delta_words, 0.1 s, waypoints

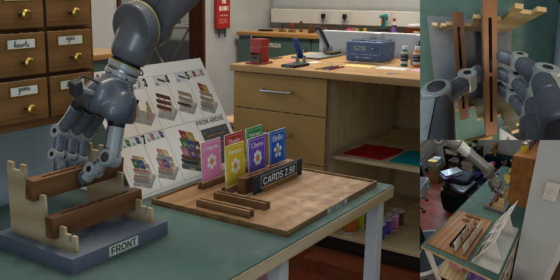R -231 314 1157, -41 90 -11, -73 -25 64, 14, tips 0 -20 175, 30 17 178, 0 18 178, -30 18 177. Base. Camera 448, 0 22 98, 100 0 0

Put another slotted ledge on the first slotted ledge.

R left 1 down 6 away 1 tipnear 3 tipright 4 close 14t500520491i500488496m500490496r500491497 B500500500
